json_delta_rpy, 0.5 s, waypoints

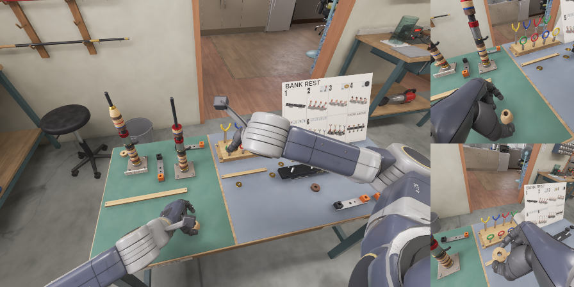R 492 -153 247, 32 34 -89, 72 -69 0, 16, tips 15 24 124, 15 66 126, 7 45 63, -10 42 56, -22 42 51. L 382 -4 49, -1 -47 -88, -100 0 1, 34, tips 15 -13 125, 15 -81 126, 6 -44 74, -10 -40 66, -21 -39 59. Base. Head -12 45. Camera 113 -17 651, 69 -15 -71, -21 -98 0

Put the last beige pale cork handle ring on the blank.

{"right": {"position": {"x": 112.8, "y": 116.1, "z": 122.1}, "rotation": {"roll": 0.0, "pitch": -0.5, "yaw": 28.7}, "grip": 0.01, "thumb": {"thumb_x": 0.9, "thumb_y": 11.5, "thumb_z": -2.1}, "index": {"index_x": 1.6, "index_y": -11.9, "index_z": -3.1}, "middle": {"middle_x": 0.0, "middle_y": 0.0, "middle_z": 0.6}, "ring": {"ring_x": -0.4, "ring_y": -0.3, "ring_z": 0.5}, "little": {"little_x": 0.5, "little_y": -0.6, "little_z": 0.1}}, "left": {"position": {"x": 0.0, "y": 0.1, "z": 0.1}, "thumb": {"thumb_x": 0.0, "thumb_y": 0.1, "thumb_z": 0.0}, "index": {"index_x": 0.0, "index_y": -0.2, "index_z": 0.0}, "ring": {"ring_x": 0.0, "ring_y": -0.1, "ring_z": 0.0}, "little": {"little_x": -0.6, "little_y": 0.1, "little_z": 0.1}}}
